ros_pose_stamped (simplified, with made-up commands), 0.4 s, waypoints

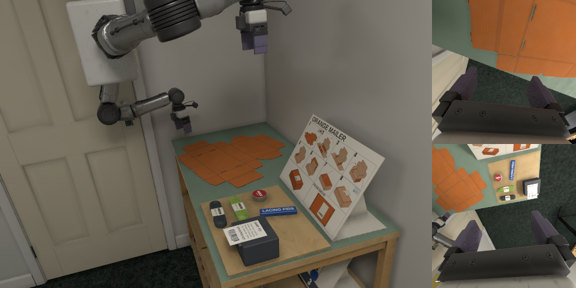R 444 -370 583, 0 0 -100, 0 -100 0, 94. L 250 212 145, 6 -5 -100, 29 -95 7, 94. Base. Camera 106 -1311 727, 18 89 -41, 97 -24 -10
right_pose: {position: {x: 0.4436, y: -0.3701, z: 0.5826}, orientation: {x: 1.000, y: 0.000, z: 0.000, w: 0.000}}
right_gripper: {position: 0.0940}
left_pose: {position: {x: 0.2504, y: 0.2118, z: 0.1451}, orientation: {x: 0.988, y: 0.147, z: 0.026, w: 0.031}}
left_gripper: {position: 0.0940}
base: {forward: 0.0000, left: 0.0000, turn_left: 0.000}

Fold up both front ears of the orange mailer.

right_pose: {position: {x: 0.4437, y: -0.3698, z: 0.5830}, orientation: {x: 1.000, y: 0.001, z: 0.000, w: 0.000}}
left_pose: {position: {x: 0.2215, y: 0.2293, z: 0.1363}, orientation: {x: 0.988, y: 0.154, z: 0.004, w: 0.001}}
base: {forward: -0.0002, left: 0.0000, turn_left: 0.000}
